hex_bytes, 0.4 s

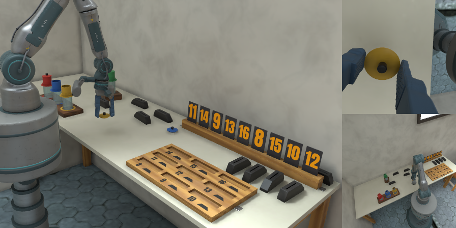R -330 640 1559, -12 99 -5, -93 -13 -35, 54. Base. Camera 740, 1 37 93, 100 -3 0

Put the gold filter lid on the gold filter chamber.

4009E46EC8008008006CF800800800
